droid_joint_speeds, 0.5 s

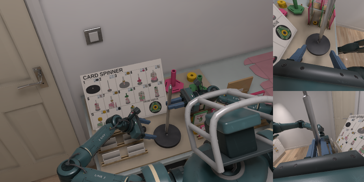R joints 56 42 -61 105 -37 36 -73, 442 19 256, 0 100 1, 100 0 0, 15. L joints 78 58 -92 104 -53 46 -66, 443 111 110, 1 -79 -62, -100 0 -1, 80. Torso joints 360. Base. Camera -299 335 1202, 67 -15 -73, -29 -96 -6

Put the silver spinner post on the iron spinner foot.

[-0.01, 0.00, 0.00, 0.00, 0.00, 0.00, -0.01, 1.00, 0.00, 0.00, 0.00, 0.00, 0.00, 0.00, 0.00, 0.27, 0.000, 0.000, 0.000, 0.000]
